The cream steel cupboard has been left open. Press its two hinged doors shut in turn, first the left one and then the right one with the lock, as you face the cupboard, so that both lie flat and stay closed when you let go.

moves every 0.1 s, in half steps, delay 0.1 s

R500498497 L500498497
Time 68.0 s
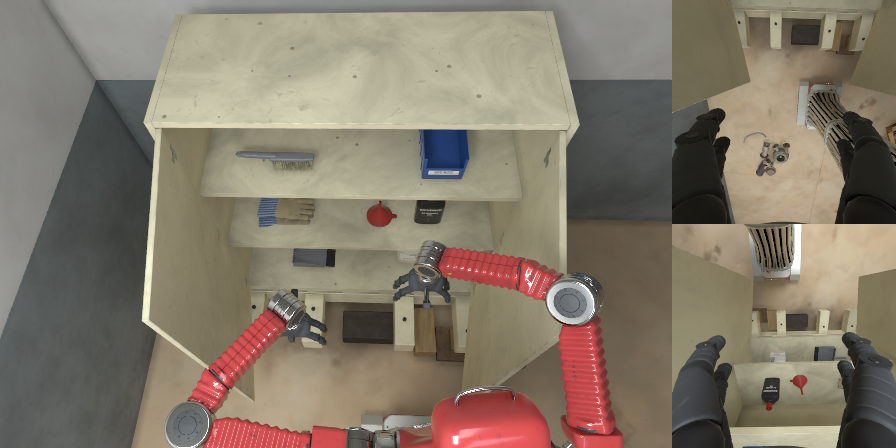C562 R543835373500600500400500505126t518426647i518574647m482574647r482426647e609744335 L454841345500600500600500496126t518574647i518426647m482426647r482574647e407778277

R502492493t500504500i500496500m500496500r500504500 L497500500502500499500t500496500i500504500m500504500r500496500
R507482485498498501500t500505500i500495500m500495500r500505500 L491502502503500498500t500495500i500505500m500505500r500495500
R513468471498494501500t500504500i500496500m500496500r500504500 L481508504504500495500t500495500i500505500m500505500r500495500
R521454455497492502500t500503500i500496500m500496500r500504500 L473516507506500491500t500496500i500504500m500504500r500496500
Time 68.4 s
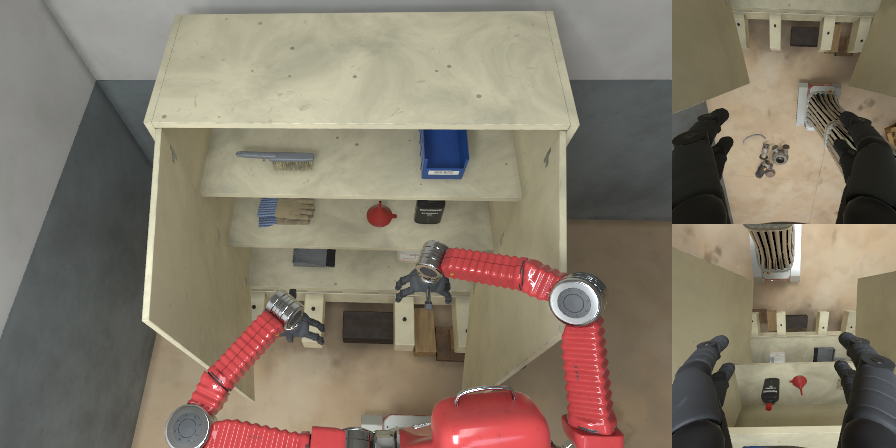C562 R544832371499600499400499503122t518431647i518569647m482569647r482431647e610743334 L453842345501600501600499496123t518570647i518431647m482431647r482569647e407781276

R529442439495490504500t500503500i500496500m500496500r500504500 L463522507509498488500t500497500i500505500m500505500r500495500e501616464
R534434428495490504500t500503500i500496500m500496500r500504500 L450526502509498486500t500497500i500504500m500504500r500496500e510624453
R538432423496490505500t500503500i500496500m500496500r500504500 L435528493514496485500t500497500i500504500m500504500r500496500e523624443
R539434422495490506500t500503500i500496500m500496500r500504500 L426526480517494485500t500497500i500504500m500504500r500496500e534620431
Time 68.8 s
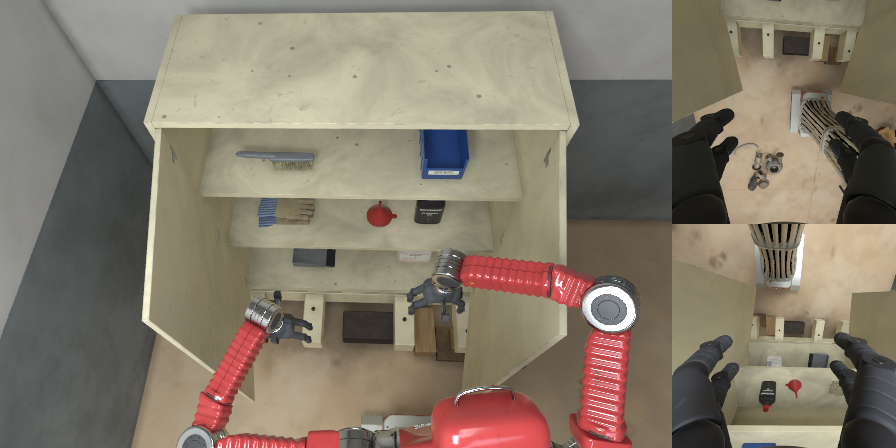C562 R550820357497600497400497496113t518435647i518564647m482564647r482436647e621734329 L444847347512599508599488496113t518565647i518436647m482436647r482564647e408804269

R543436419495490506500t500503500i500496500m500496500r500504500 L420524465519494486500t500497500i500504500m500504500r500496500e539602422
R543440419496492505500t500503500i500497500m500497500r500503500 L421516456519494489500t500497500i500504500m500504500r500496500e533564416
R545442420498492507500t500503500i500497500m500497500r500503500 L421510449520492490500t500497500i500504500m500504500r500496500e534546421
R549440417498492507500t500503500i500496500m500496500r500504500 L420504445521492492500t500497500i500504500m500504500r500496500
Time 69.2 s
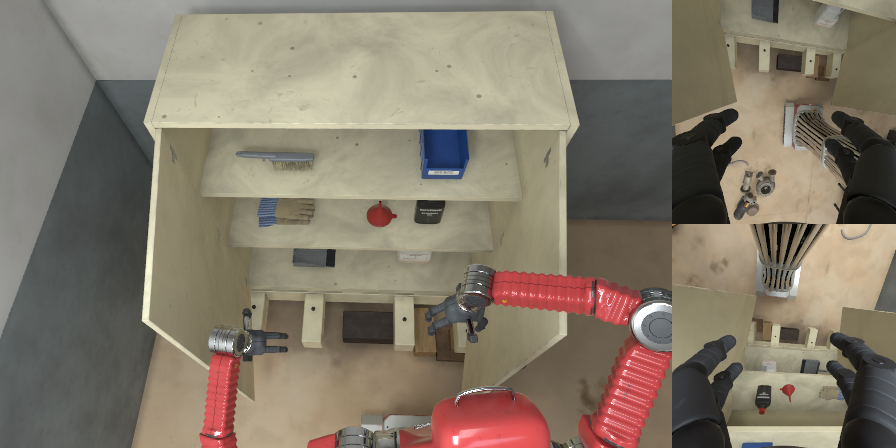C562 R559807340492600495401492489105t518439647i518560647m482560647r482440647e637726319 L427852340522595523597478499103t518561647i518441647m482441647r482559647e415825252

R551444418498492507500t500503500 L422502441521494495500t500497500i500504500m500504500r500496500e536532431
R553446417499492508500t500503500i500496500m500496500r500504500 L423498442521494495500t500497500i500504500m500504500r500496500e529512434
R557448419499492508500t500503500i500496500m500496500r500504500 L423492445521494495500t500497500i500504500m500504500r500496500
R561450421500492507500t500503500i500496500m500496500r500504500 L423488445520494497500t500496500i500504500m500504500r500496500
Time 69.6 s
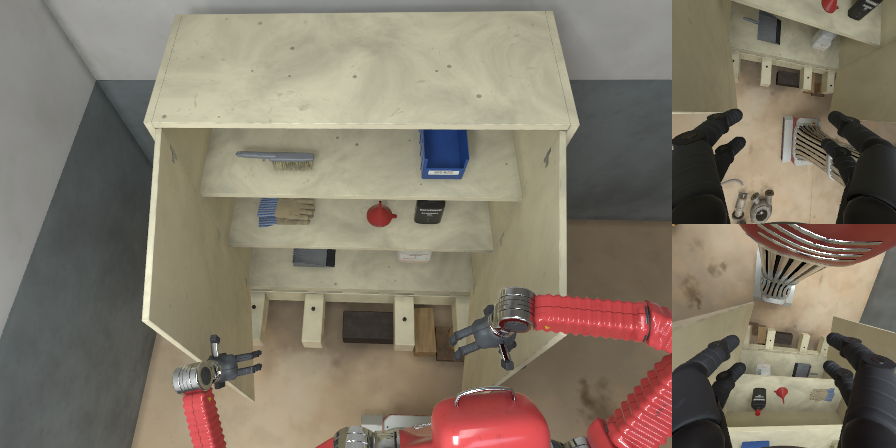C562 R571795322486599494402485483096t518443647i518555647m482555647r482445647e654723305 L409852327526588539596472500095t518557647i518446647m482446647r482554647e423832237

R567454426502492509500t500503500i500496500m500496500r500504500 L422486451520494497500t500496500i500504500m500504500r500496500
R574456431503494510500t500504500i500496500m500496500r500504500 L419482457522494496500t500496500i500505500m500505500r500495500
R583458441504494512500i500496500m500496500r500504500 L415476465523494498500t500497500i500505500m500505500r500495500
R595464453507494512500t500504500i500496500m500496500r500504500 L414472474523494498500t500497500i500505500m500505500r500495500
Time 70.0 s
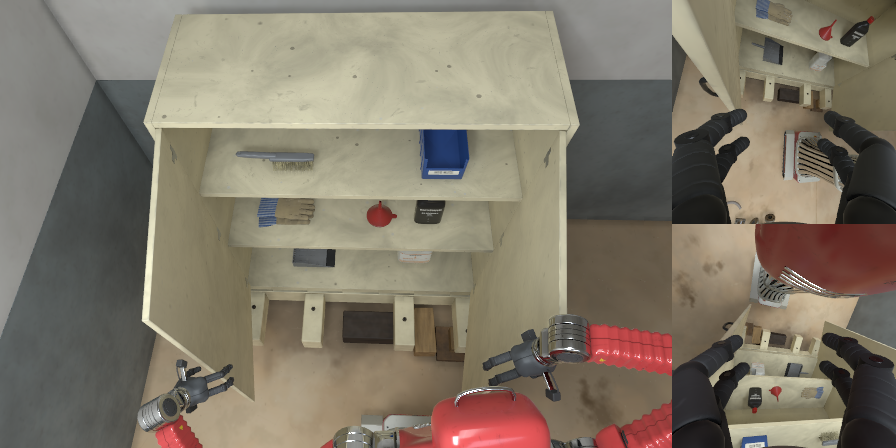C562 R586786306479598496405478478087t518447647i518550647m482550647r482450647e674729290 L392849318527579555595469499085t518552647i518451647m482451647r482549647e427836231

R602472473508494514500t500503500i500496500m500496500r500504500 L417468484524496499500t500496500i500505500m500505500r500495500
R605480495508496514500t500504500i500496500m500496500r500504500e582622440 L416464494524498499500t500496500i500505500m500505500r500495500
R608486512511498515500t500504500i500496500m500496500r500504500 L416460504524498499500t500496500i500505500m500505500r500495500
R610492528513498515500t500504500i500496500m500496500r500504500 L415458513524498499500t500496500i500505500m500505500r500495500
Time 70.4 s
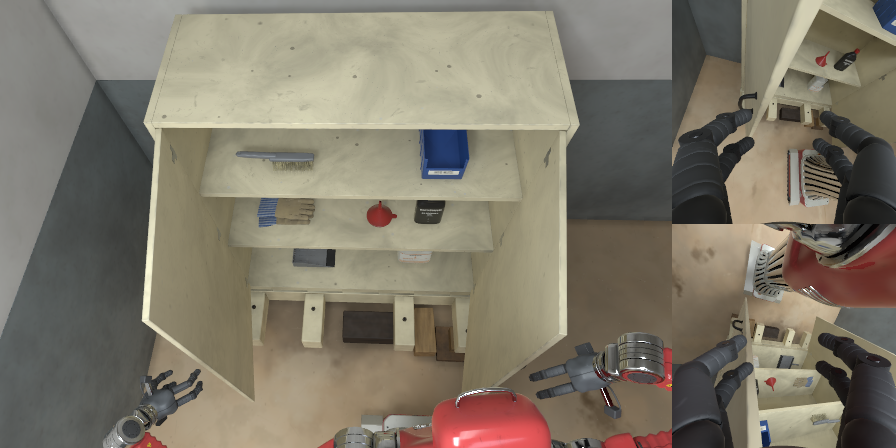C562 R607781301468595502409469473078t518452647i518546647m482546647r482454647e695751274 L373841315527567569595468495074t518547647i518457647m482457647r482543647e424833235

R604498538513500515500t500503500i500495500m500495500r500505500 L421454521526498501500i500505500m500505500r500495500
R600504548513502515500t500503500i500495500m500495500r500505500 L427452529527498500500t500496500i500505500m500505500r500495500
R589508564513504515500t500503500i500495500m500495500r500505500 L436450542527498500500t500495500i500505500m500505500r500495500
R575512579515506514500t500504500i500495500m500495500r500505500 L447448556526500501500t500495500i500505500m500505500r500495500
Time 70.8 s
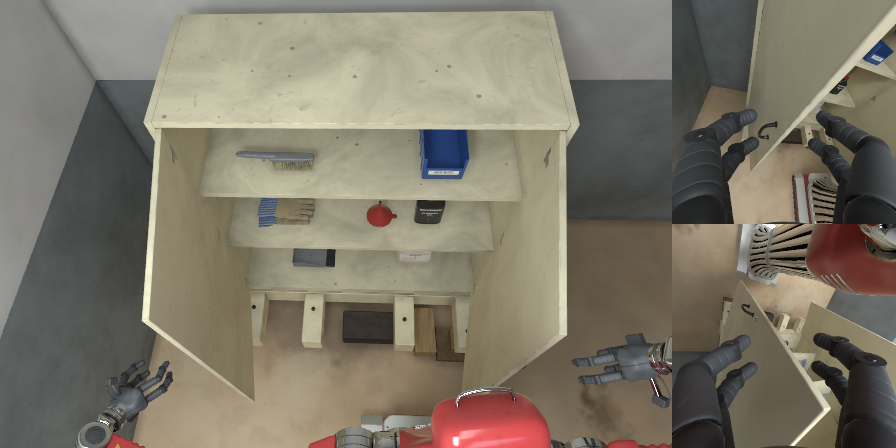C562 R629781310456589512413461469069t518456647i518540647m482540647r482460647e703776261 L356831320527552581594469489064t518543647i518463647m482463647r482537647e416825245

R563516590517508513500t500504500i500495500m500495500r500505500 L458446568526500501500t500495500i500505500m500505500r500495500
R549518598517508513500t500505500i500495500m500495500r500505500 L469446572524500499500t500495500i500505500m500505500r500495500
R537518602517508513500t500505500i500495500m500495500r500505500 L479444570524502499500t500495500i500505500m500505500r500495500
R528520606518510511500t500505500i500495500m500495500r500505500 L488440571526504501500t500495500i500505500m500505500r500495500
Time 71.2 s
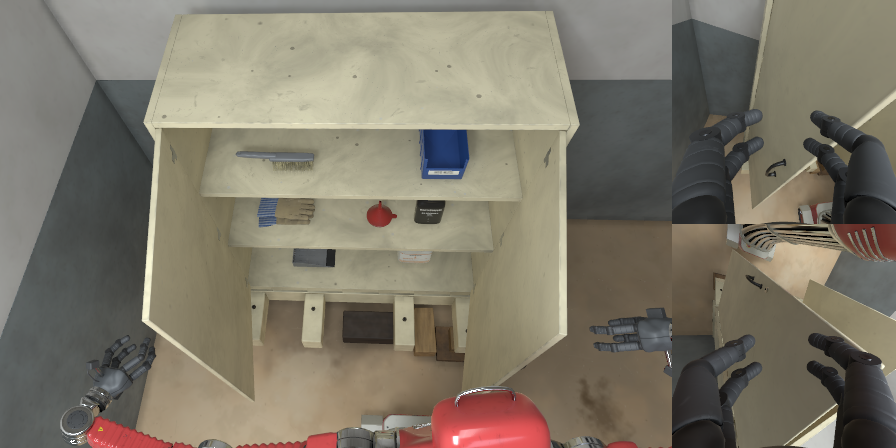C562 R641784330447581524417455468057t518461647i518535647m482535647r482465647e704784258 L348820335528535589594471482052t518536647i518468647m482468647r482532647e410814258

R516522607518510511500t500505500i500494500m500494500r500506500 L500440567526506501500t500495500i500505500m500505500r500495500
R504524606520510510500t500505500i500494500m500494500r500506500 L512442561524510499500t500495500i500505500m500505500r500495500
R488522598519508509500t500505500i500494500m500494500r500506500 L523450548522514499500t500494500i500505500m500505500r500495500
R471518583516506505500t500506500i500494500m500494500r500506500 L529464533517516500500t500494500i500505500m500505500r500495500
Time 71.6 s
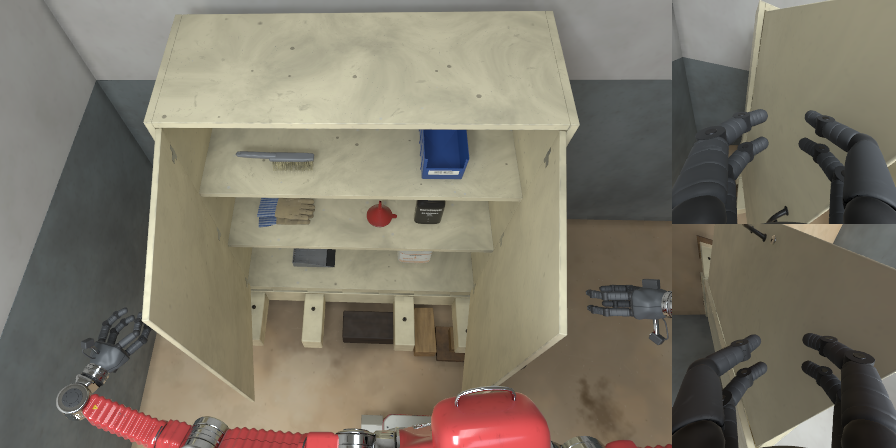C562 R643789353443573538418453467044t518468647i518528647m482528647r482472647e704782261 L350807349534518592592475471039t518530647i518474647m482474647r482526647e408804270

R464512559514504502500t500506500i500494500m500494500r500506500e495476526 L530478520512514499500t500494500i500505500m500505500r500495500
R469506535511502502500t500506500i500494500m500494500r500506500e497480517 L524488509506510498500t500494500i500505500m500505500r500495500e503512510
R480500517t500506500i500494500m500494500r500506500 L514494502504506499500t500494500i500505500m500505500r500495500e504510509
Rt500506500i500494500m500494500r500506500 Lt500494500i500506500m500505500r500495500
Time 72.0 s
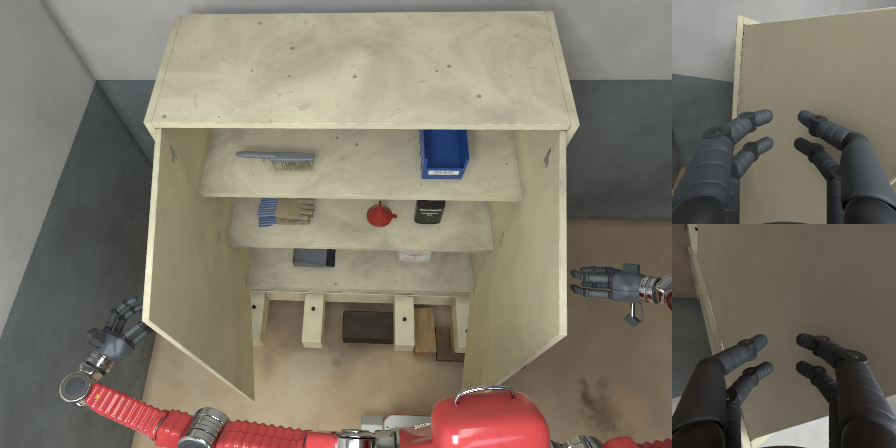C562 R636791364442568545419454464030t518475647i518521647m482521647r482479647e703778267 L355803353543511590589477461025t518522647i518480647m482480647r482520647e408803275

Rt500506500i500494500m500494500r500506500 Lt500494500i500505500m500505500r500495500
Rt500506500i500494500m500494500r500506500 L502498499t500494500i500506500m500506500r500494500
Rt500506500i500494500m500494500r500506500 Lt500494500i500506500m500506500r500494500
Rt500506500i500494500m500494500r500506500 Lt500494500i500506500m500506500r500494500
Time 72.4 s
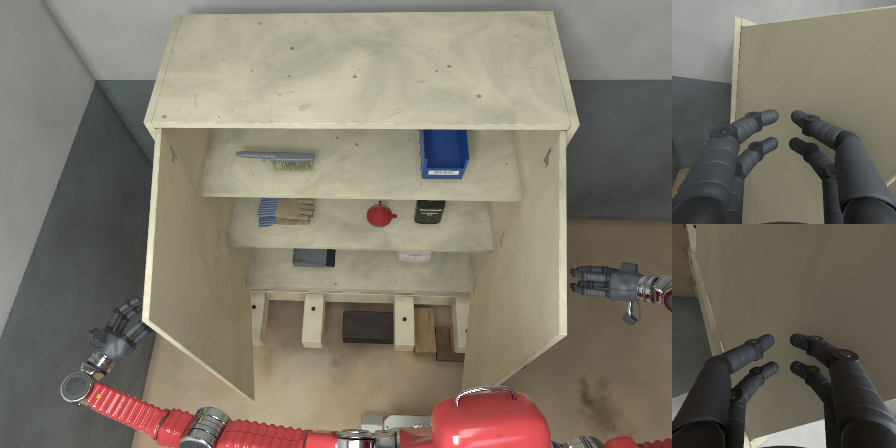C562 R636791365442568545419454464015t518483647i518514647m482514647r482486647e703777268 L356803353543510590589478460011t518514647i518487647m482487647r482513647e408803275

Rt500506500i500494500m500494500r500506500 Lt500494500i500506500m500506500r500494500
R500498500t500506499i500494499m500494499r500506499 Lt500494500i500506500m500506500r500494500
Rt500506499i500494499m500494499r500505499 Lt500498499i500503499m500503499r500497499
R500496500t500505500 L500496497t500490495i500514493m500514493r500486493
